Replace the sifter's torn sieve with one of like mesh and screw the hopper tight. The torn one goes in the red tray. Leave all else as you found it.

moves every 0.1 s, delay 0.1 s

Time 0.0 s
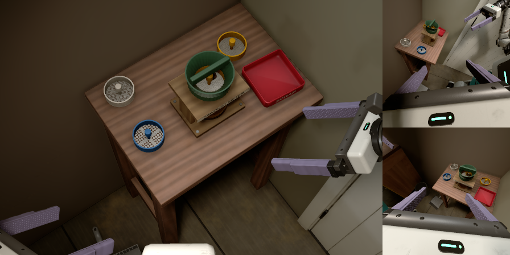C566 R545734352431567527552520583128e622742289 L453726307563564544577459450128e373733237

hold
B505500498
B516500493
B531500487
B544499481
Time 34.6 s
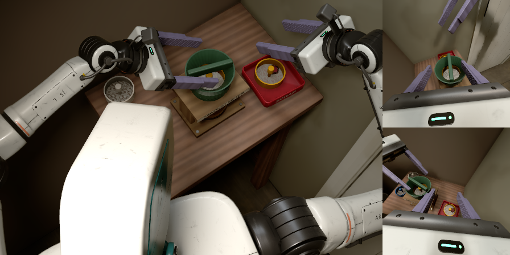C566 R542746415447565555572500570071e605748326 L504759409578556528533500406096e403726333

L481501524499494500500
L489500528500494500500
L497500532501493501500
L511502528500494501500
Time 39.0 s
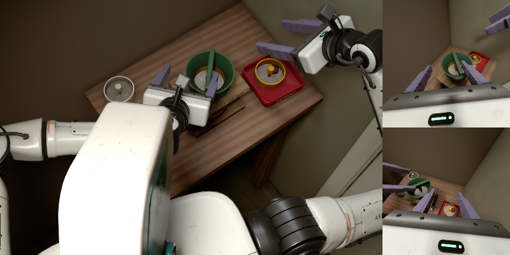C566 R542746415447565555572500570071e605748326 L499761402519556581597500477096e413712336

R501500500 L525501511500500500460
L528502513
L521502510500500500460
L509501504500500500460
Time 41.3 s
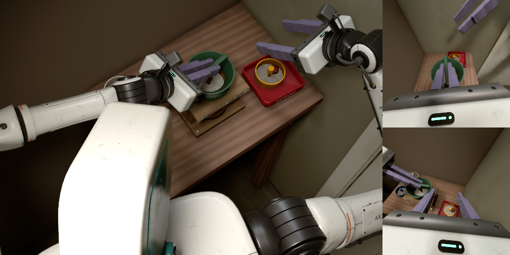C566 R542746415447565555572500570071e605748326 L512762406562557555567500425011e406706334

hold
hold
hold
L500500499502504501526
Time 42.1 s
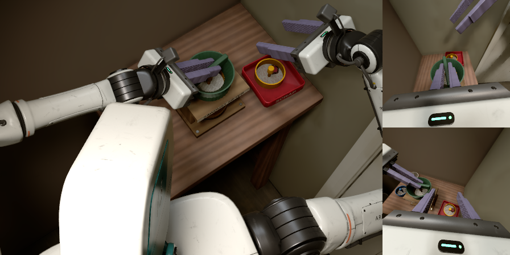C566 R542745415447565555572500570071e605748326 L512762407565556551561500421024e407702334

hold
L501499498500502500530
L499496498
L497491498
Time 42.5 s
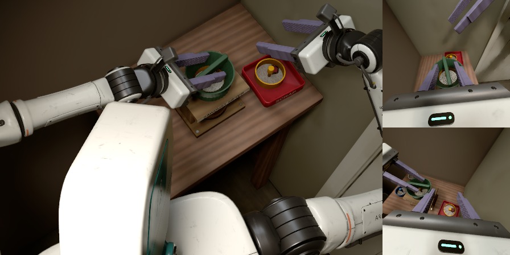C566 R542746415447565555572500570071e605748326 L512762406567556548559500419069e406703334

L494483495
L490476492
L485470489
L482467487
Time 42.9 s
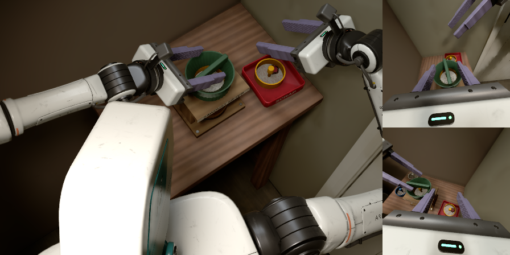C566 R542746415447565555572500570071e605748326 L509755404567556548558500419070e402700332

L482471488e480482487
L486477489
L491485492
L494491496
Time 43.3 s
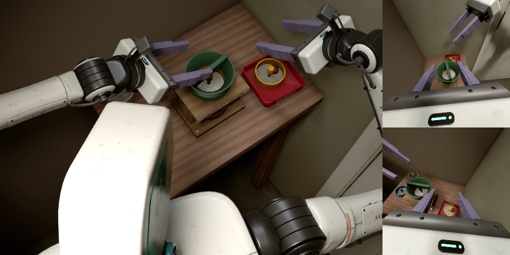C566 R542746415447565555572500570071e605748326 L501741398567556548558500419070e393691326

hold
hold
hold
hold
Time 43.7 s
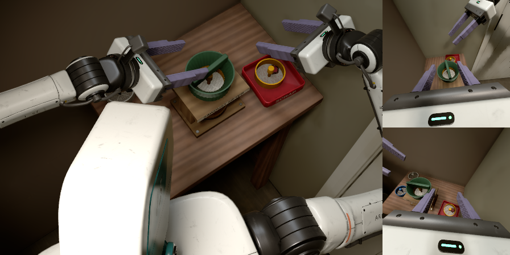C566 R542746415447565555572500570071e605748326 L500740398567556548558500419070e392691325

hold
hold
hold
hold
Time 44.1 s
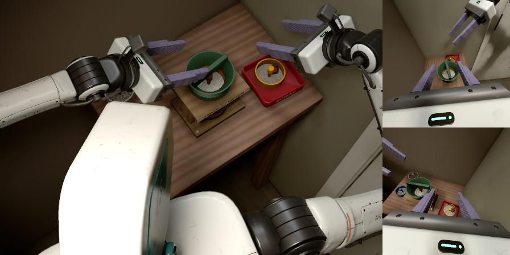C566 R542746415447565555572500570071e605748326 L500740398567556548558500419070e392691325

hold
hold
hold
hold
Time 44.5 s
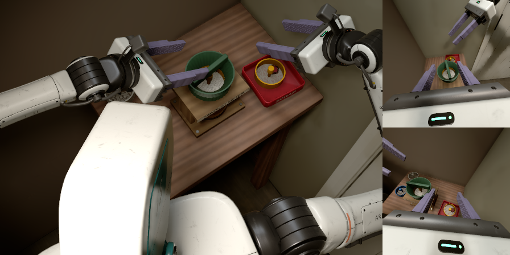C566 R542746415447565555572500570071e605748326 L500740398567556548558500419070e392691325

done
